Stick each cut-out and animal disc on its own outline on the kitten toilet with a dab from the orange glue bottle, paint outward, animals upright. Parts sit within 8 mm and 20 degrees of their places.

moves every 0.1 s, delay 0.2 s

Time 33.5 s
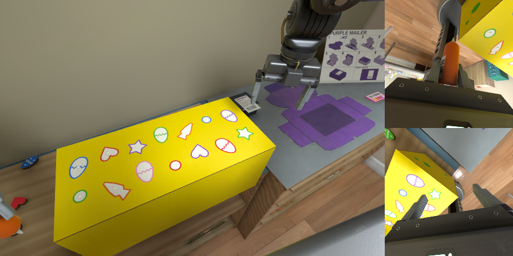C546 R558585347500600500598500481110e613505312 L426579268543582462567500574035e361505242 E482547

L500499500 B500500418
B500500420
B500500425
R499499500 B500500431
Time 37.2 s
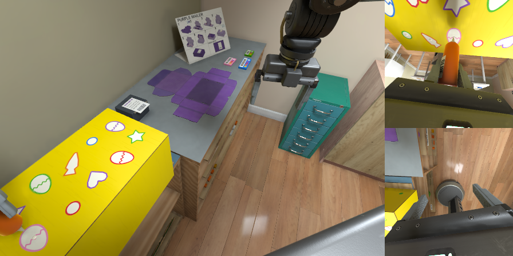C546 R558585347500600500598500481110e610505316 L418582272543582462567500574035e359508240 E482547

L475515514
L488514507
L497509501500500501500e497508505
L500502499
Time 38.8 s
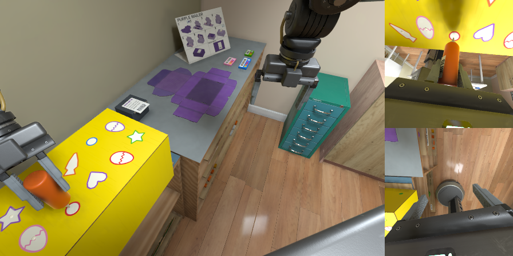C546 R558586347500600500598500481110e610505316 L438587282542582461567501574035e366514259 E482547

L500495500
L499489501
L491477506
L480470511
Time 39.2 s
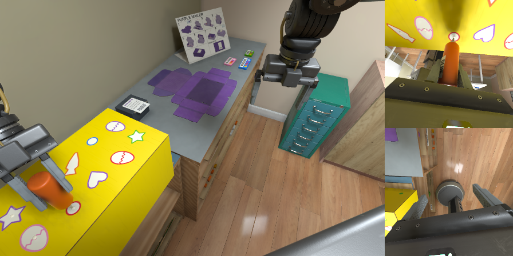C546 R558586347500600500598500481110e610505316 L438586282542582462567500574035e366513259 E482547

L465476519
L455493525e510484498
L453514527
L457529524
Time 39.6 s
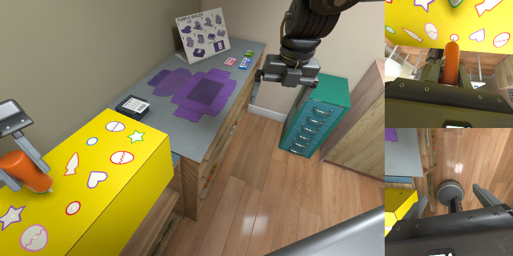C546 R558585347500600500598500481110e610505317 L426577289543582462567500575035e368507256 E482547

L471529516
L484520508
L494509502
hold
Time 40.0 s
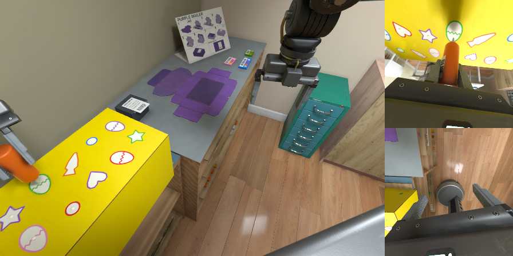C546 R558585347500600500598500481110e610505316 L414587296543582461567500575035e370509260 E482547

L502494499
L505488501
L518484503
L534485505
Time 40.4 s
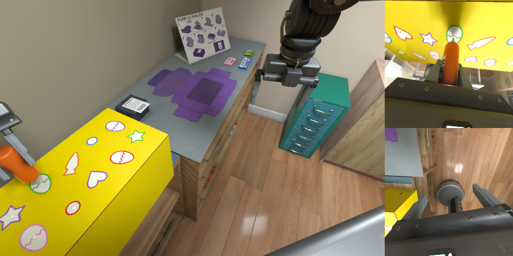C546 R558585347500600500598500481110e610505316 L414585297543582462567500574035e371508261 E482547

L551491507
L560498508e512508522
L556507507e512512524
L543514506e511514522
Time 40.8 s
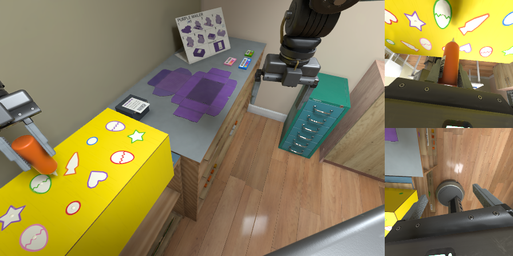C546 R558585347500600500598500481110e610505316 L432582299542582462567500574035e375509267 E482547

L525516504
L510513502
hold
L500502499
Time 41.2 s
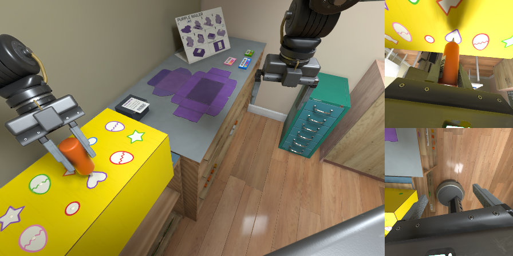C546 R558585347500600500598500481110e610505316 L444587301542582461567501574035e378513273 E482547

hold
L500500500
hold
L499497501
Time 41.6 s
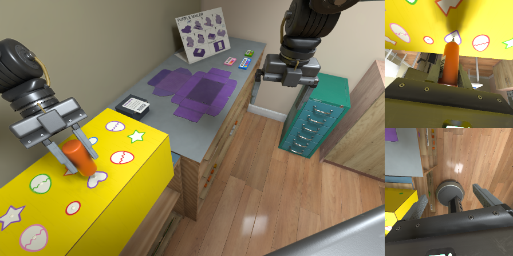C546 R558585347500600500598500481110e610505316 L444588301542582462567500574035e378514273 E482547

L497490502
L488485507
L473484515
L463492521
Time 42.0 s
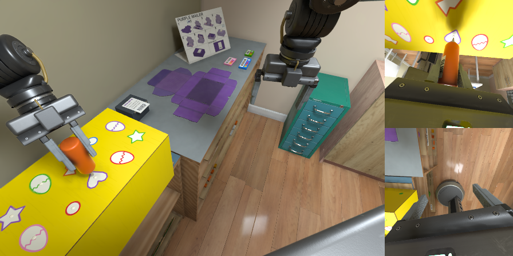C546 R558585347500600500598500481110e610505316 L442585302543582462567500574035e378512272 E482547

L459505523
L467514519
L481515511
L493512503
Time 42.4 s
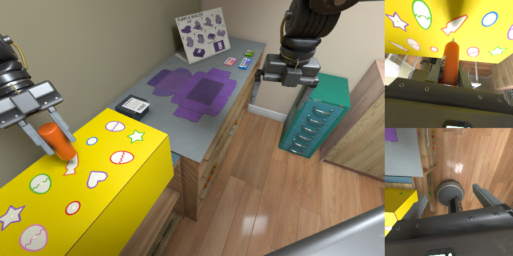C546 R558585347500600500598500481110e610505316 L428585310543582462567500575035e382509273 E482547

hold
L500498499
L502490500
L511486502
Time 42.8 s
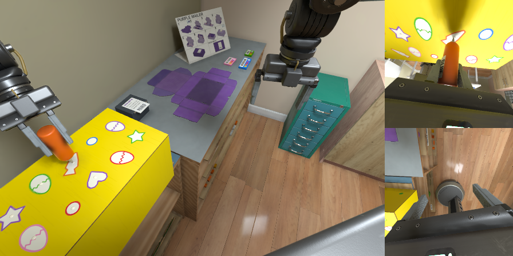C546 R558585347500600500598500481110e610505316 L426587311543582462567500574035e382510275 E482547

L526485504
L543488506
L557493508e518504517
L559502508e520510521
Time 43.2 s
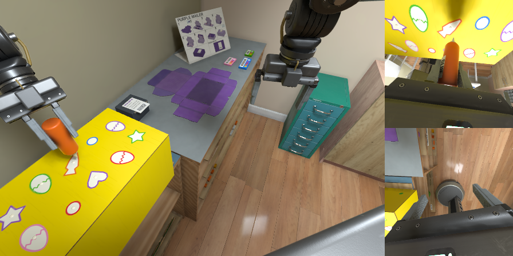C546 R558585347500600500598500481110e610505316 L436582313542582462567500574035e386508277 E482547

L551511507e517515521
L534516505e512516517
L516514502
L504509500
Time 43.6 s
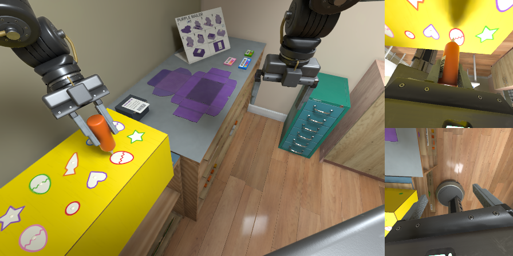C546 R558586347500600500598500481110e610505316 L455586315542582461567501574035e393513285 E482547

hold
L499499500
L500493500
L495483503
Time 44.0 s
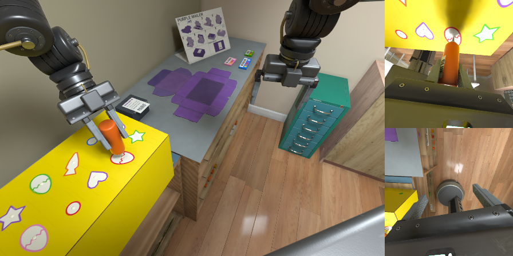C546 R558585347500600500598500481110e610505316 L457588316543582462567500574035e393515286 E482547

L486471508
L473471515
L459484522
L453504526
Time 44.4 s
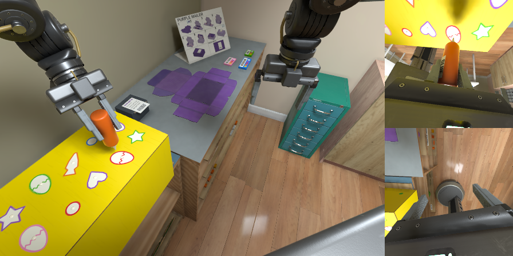C546 R558585347500600500598500481110e610505316 L451579319543582462567500574035e396508283 E482547

L454524526
L464531520
L478525512
L491513504
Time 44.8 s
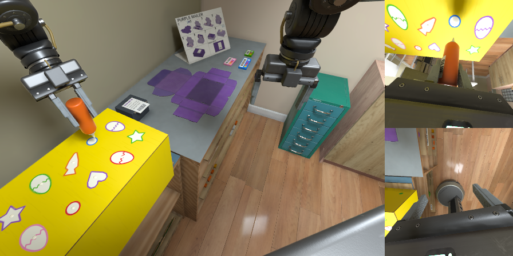C546 R558586347500600500598500481110e610505316 L434585328543582462567500575035e402509287 E482547

L498505500
L501498499
L502491500
L511486502
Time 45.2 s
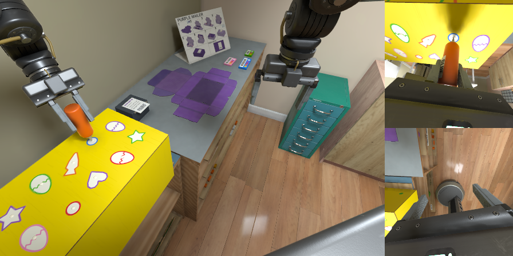C546 R558585347500600500598500481110e610505316 L432588330543582462567500574035e402511288 E482547

L526485504
L543488505
L557493508
L559502508
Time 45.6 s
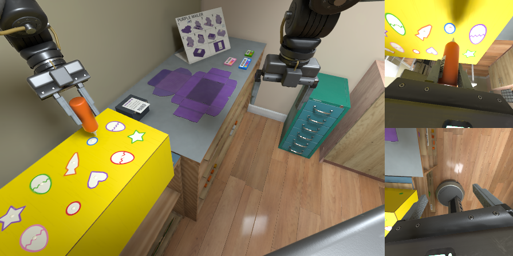C546 R558585347500600500598500481110e610505316 L441582331542582462567500574035e407509289 E482547

L551511507
L533515505
L515514503
L504510501
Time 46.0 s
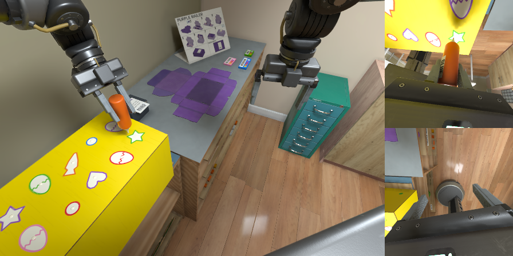C546 R558586347500600500598500481110e609505316 L461585334542582461567501574035e415514294 E482547

hold
L499498499
L499492500
L492488504502500502500
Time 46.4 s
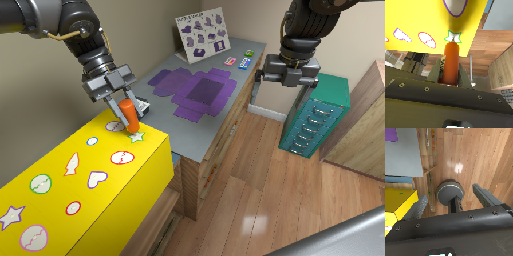C546 R558585347500600500598500481110e610505316 L463588334542582462567500574035e415516295 E482547

L481486510505500506500
L470494514508500509500
L466508516509500510500
L470516514508500509500
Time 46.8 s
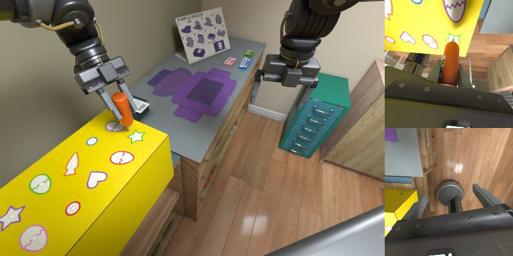C546 R558585347500600500598500481110e610505316 L456584338537587467567500574035e417511293 E482547

L481515509505500505500
L492509504502500502500
hold
hold
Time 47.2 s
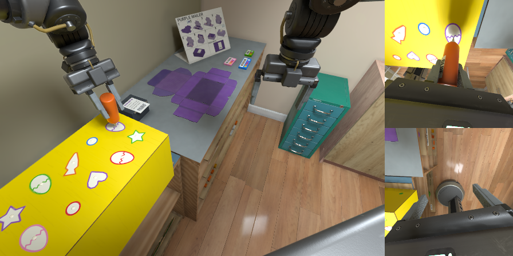C546 R558585347500600500598500481110e610505316 L447589342530592474567500575035e416511293 E482547

hold
hold
L499493500500499500500
L498486501501496501500
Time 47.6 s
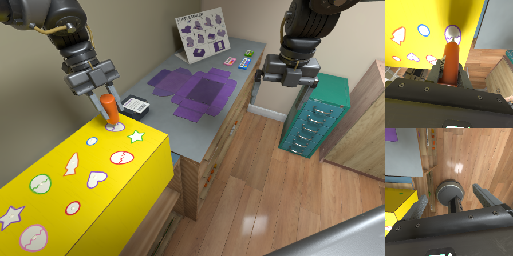C546 R558585347500600500598500481110e610505316 L447589342529592474567500575035e416512293 E482547

L494483504502485502500
L489486507502473503500
L483492511502461504500
L478497514501453505500e459508488
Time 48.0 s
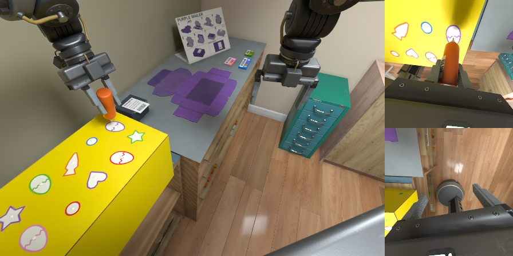C546 R558586347500600500598500481110e609505316 L445584344531593482551500586035e410510291 E482547

L475500516501449506500e463509488
L476500515500448506500e473508491
L477499514499448507500e483506494
L476499513497449506500e495499497
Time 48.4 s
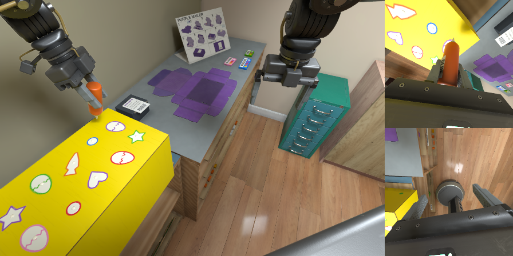C546 R558585347500600500598500481110e610505316 L436583350528596504485500599035e397513286 E482547

L475500513496449505500e504495500
L474501512496449505500e511492502
L475501511495449504500e517491504
L476500510494449503500e523493508
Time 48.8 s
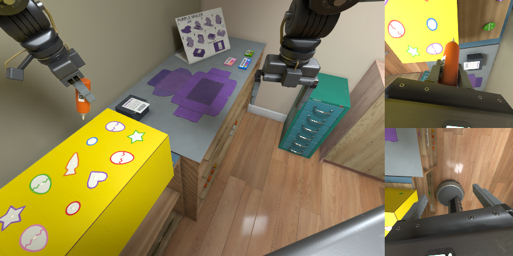C546 R558586347500600500598500481110e610505316 L426584355513598515423501564035e396512286 E482547

L476499510494449502500e526497511
L476500510494448501500e529502514
L476505510494449500500e530511517
L477513509494450499500e529520520
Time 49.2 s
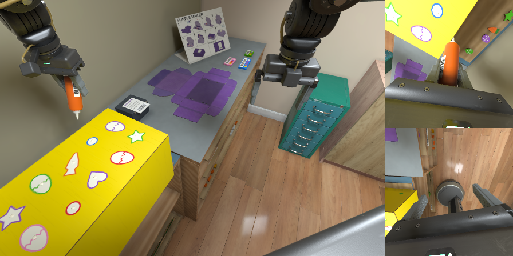C546 R558585347500600500598500481110e610505316 L416584359500599511400501497035e406511290 E482547

L479526508494452498500e524533522
L481536508495456497500e521543523
L487533506497469498500
L492522504499481499500
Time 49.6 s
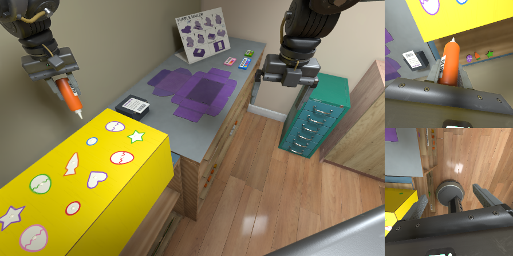C546 R558586347500600500598500481110e610505316 L407593363499600501424500435035e417523298 E482547

L496509501500492500500
hold
hold
hold
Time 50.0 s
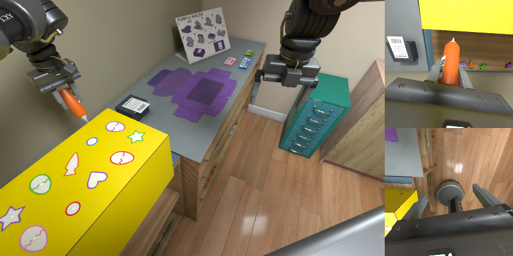C546 R558586347500600500598500481110e610505316 L405599364500600500437500423035e418530301 E482547

hold
L502500499
L504500498
L507500496
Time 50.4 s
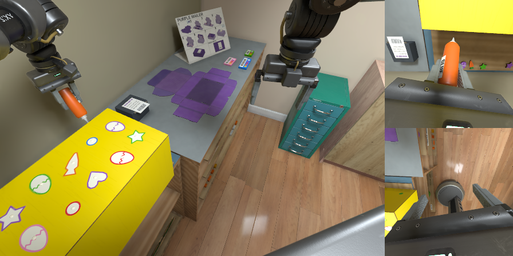C546 R558586347500600500598500481110e610505316 L405599364500600500436500423035e418530301 E482547

L509499494
L508499495e490492495
L505499497e494492496
L502499498e499495499
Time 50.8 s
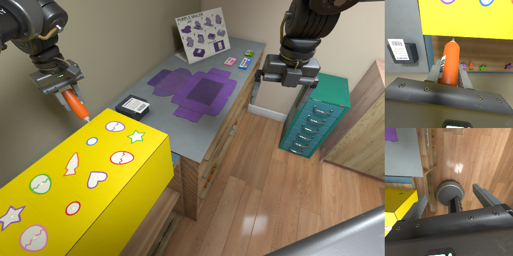C546 R558586347500600500598500481110e610505316 L408599362500600500436500423035e415527299 E482547

Le500498500
L501499499500500499497
L500500500
L497500501
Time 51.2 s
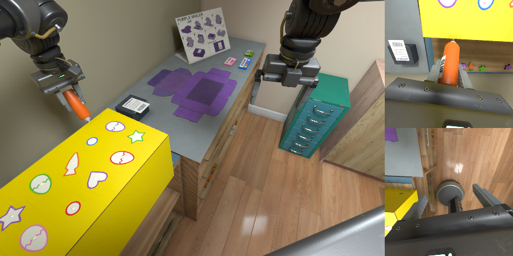C546 R558585347500600500598500481110e610505316 L409599362500600500436500423035e414526299 E482547

L493500502
L490500499499501500500
L488500491498502499500
L481500474497505498500
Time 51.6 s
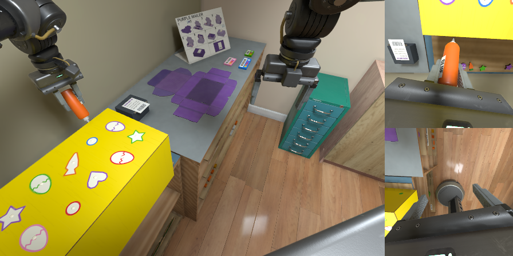C546 R558586347500600500598500481110e610505316 L407599362500600500436500423035e415527299 E482547

L474499458497508496500
L469498450496510495500e436478462
L470499450496509495500e450480465
L481502462496507496500e467489475
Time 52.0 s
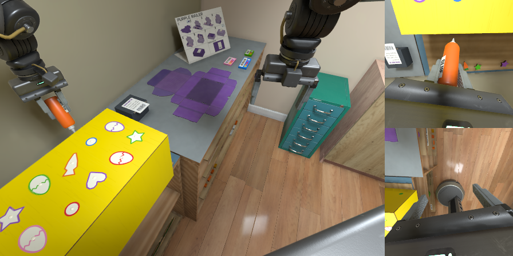C546 R558586347500600500598500481110e610505316 L397599348504600495429500430035e395521289 E482547

L493505478497504498500e481498486
L503504489498502499500
L507502494
L505500497
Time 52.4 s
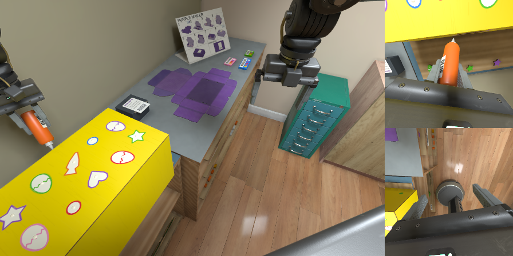C546 R558585347500600500598500481110e610505316 L392601337508599491424500435035e385519282 E482547

hold
hold
hold
L497500502
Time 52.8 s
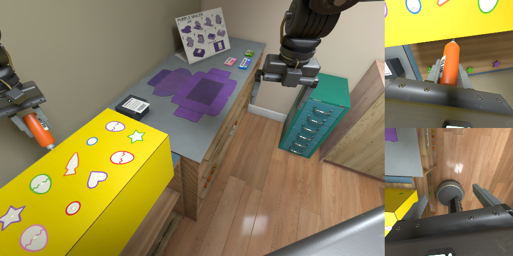C546 R558585347500600500598500481110e610505316 L394601336508599491424500435035e385519282 E482547

L492500503
L489500497499501499500
L487499487499503499500
L480499469497506498500
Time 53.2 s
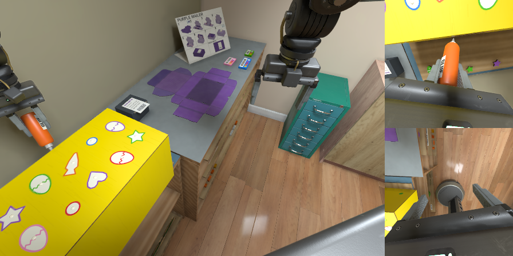C546 R558586347500600500598500481110e610505316 L391601337508599490424500435035e385519282 E482547

L474499452495510496500
L469499443494511495500e468492465
L470500444494511496500e474489466
L479504458495508497500e485490476
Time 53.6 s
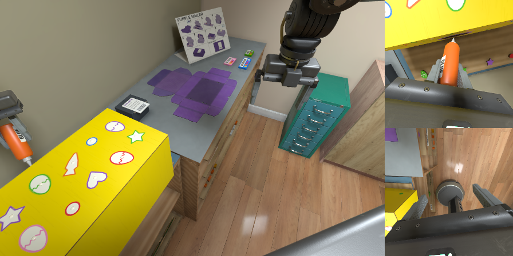C546 R558585347500600500598500481110e610505316 L382601320511598483417500445035e374517271 E482547

L490507474496505498500e492496486
L500505486e495499493
L507502493499501500500
L506500497
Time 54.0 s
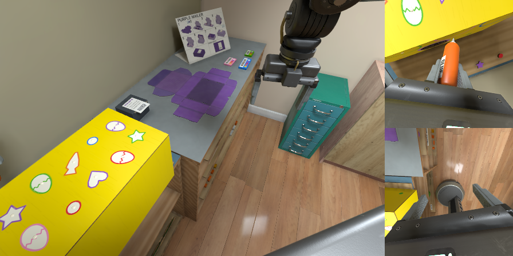C546 R558585347500600500598500481110e610505316 L376603307513597477412500452035e368515263 E482547

hold
hold
hold
hold
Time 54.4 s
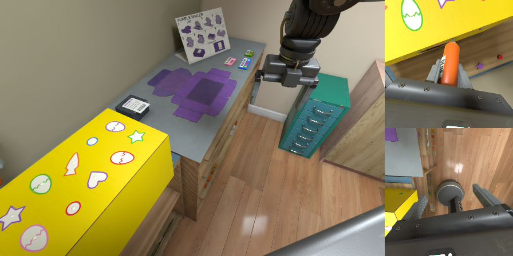C546 R558586347500600500598500481110e610505316 L378603307512597477412500452035e368515263 E482547

hold
L496499502
L493498504
L494491504
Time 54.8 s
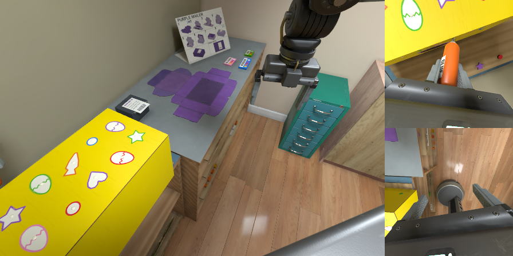C546 R558586347500600500598500481110e610505316 L377603307512597477412500452035e368515263 E482547

L500481504
L515463510502502501500
L532450518504504502500e529463504
L550453527505505503500e539462510
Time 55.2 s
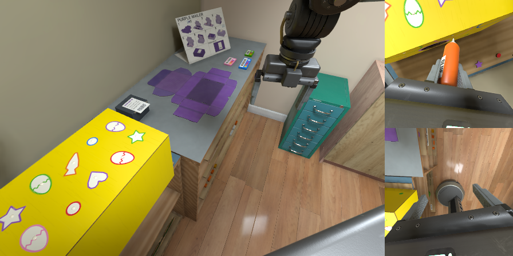C546 R558586347500600500598500481110e610505316 L378596309512597478412500453035e372511264 E482547

L561467532506506503500e539474517
L566484536506507503500e535489522
L564495537507507503500e535496525
L564500538507506503500e538500527
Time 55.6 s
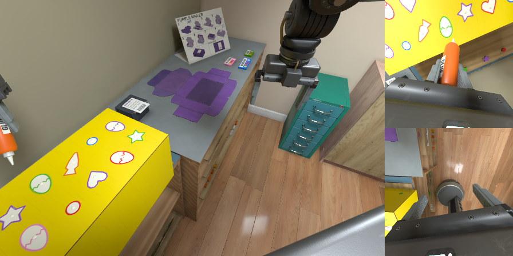C546 R558586347500600500598500481110e609505316 L400581322506599485408500460035e386500270 E482547

L564500537508506502500e540502527
L564500536508506502500e541505527
L560501532507506502500
L543504524505505501500
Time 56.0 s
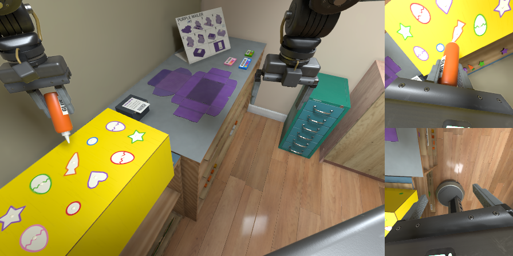C546 R558585347500600500598500481110e610505316 L426581337501600495405500469035e403500281 E482547

L524507514503503500500
L508506506
hold
hold
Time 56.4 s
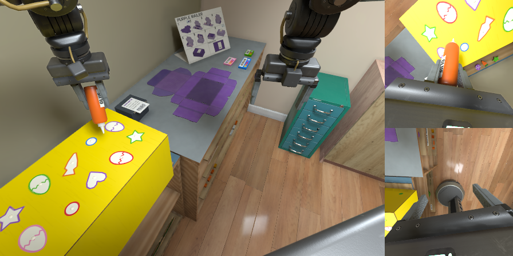C546 R558586347500600500598500481110e610505316 L439583344500600499404500473035e412503287 E482547

hold
hold
hold
hold
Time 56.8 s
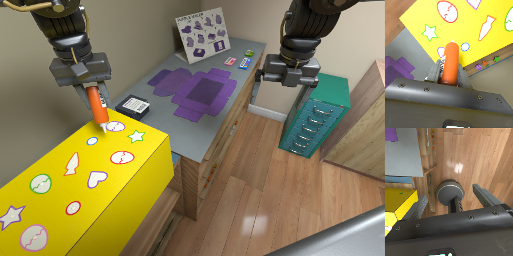C546 R558585347500600500598500481110e610505316 L439583344500600500404500473035e412503287 E482547

B500500505
B500500516
B500500529
R498500500 L498500499 B500500541
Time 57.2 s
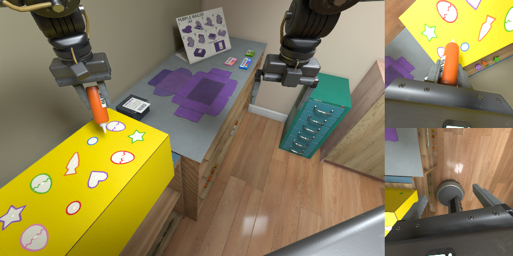C546 R558585347500600500598500481110e610505316 L439583344500600500404500473035e412503287 E482547

L496500499 B500500551
R497499500 B500500561
B500500568
B500500574
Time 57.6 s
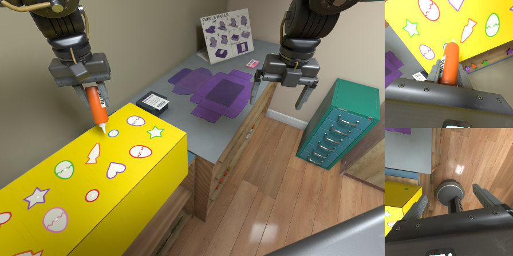C546 R557586347500600500598500481110e610505316 L438583343500600500404500473035e412503287 E482547

B500500578
R499500500 L499499499 B500500581
B500500582
B500500581
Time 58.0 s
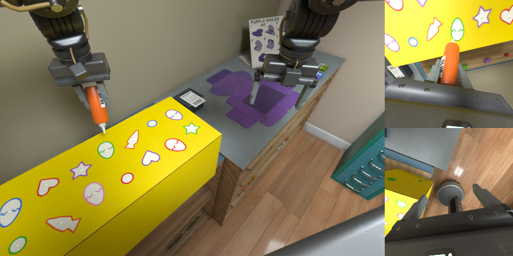C546 R557586347500600500598500481110e609505316 L438583343500600500404500473035e412503287 E482547

L500500499 B500500578
B500500574
B500500566
B500500559
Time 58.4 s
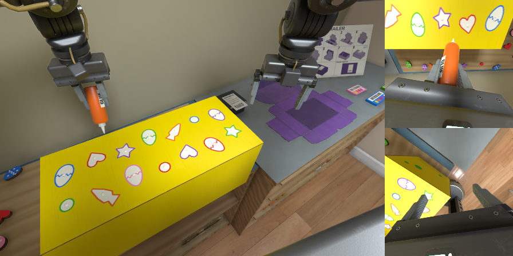C546 R557585347500600500598500481110e610505316 L438583343500600500404500473035e412503287 E482547

R501500499 B500500549
L501499500 B500500538
R502499499 L502499500 B500500528
B500500515
